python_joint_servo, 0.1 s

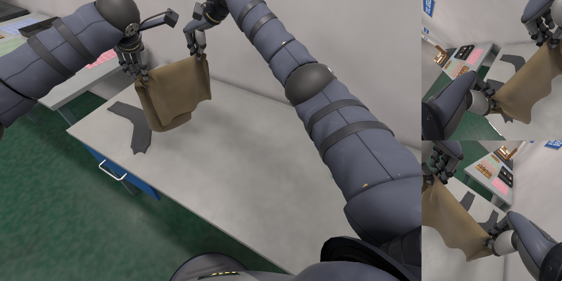R joints 83 13 -48 47 66 -76 -17, 739 -94 1137, 2 1 -100, 74 67 2, 1, tips 21 33 124, 21 51 126, 4 48 126, -13 47 122, -28 49 109. L joints 88 21 -73 84 49 -93 68, 654 76 1140, 3 0 -100, -98 -21 -3, 1, tips 13 -34 124, 21 -49 125, 3 -50 127, -13 -47 122, -27 -49 110. Torso joints 749. Base. Head -12 52. Camera 126 -16 1454, 60 -13 -79, -21 -98 0
right.servo_j([1.449, 0.220, -0.845, 0.814, 1.157, -1.323, -0.296])
right.gripper.move(0.001)
right.move_thumb(0.021, 0.033, 0.124)
right.move_index(0.021, 0.051, 0.126)
right.move_middle(0.004, 0.048, 0.126)
right.move_ring(-0.013, 0.047, 0.122)
right.move_little(-0.028, 0.049, 0.109)
left.servo_j([1.541, 0.362, -1.270, 1.468, 0.861, -1.626, 1.188])
left.gripper.move(0.001)
left.move_thumb(0.013, -0.034, 0.124)
left.move_index(0.021, -0.049, 0.125)
left.move_middle(0.003, -0.050, 0.127)
left.move_ring(-0.013, -0.047, 0.122)
left.move_little(-0.027, -0.049, 0.110)
torso.move(0.749)
base.move(0.000, 0.000, 0.000)
head.move(-0.209, 0.907)

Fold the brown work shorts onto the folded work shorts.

right.servo_j([1.448, 0.222, -0.846, 0.821, 1.155, -1.325, -0.292])
right.gripper.move(0.000)
right.move_thumb(0.022, 0.078, 0.099)
right.move_index(0.018, 0.024, 0.111)
right.move_middle(0.006, 0.034, 0.117)
right.move_ring(-0.013, 0.048, 0.122)
left.servo_j([1.541, 0.365, -1.269, 1.474, 0.861, -1.629, 1.189])
left.gripper.move(0.000)
left.move_thumb(0.022, -0.080, 0.098)
left.move_index(0.018, -0.023, 0.111)
left.move_middle(0.006, -0.034, 0.118)
left.move_ring(-0.012, -0.047, 0.122)
left.move_little(-0.028, -0.050, 0.109)
base.move(-0.020, -0.001, 0.120)
head.move(-0.207, 0.906)
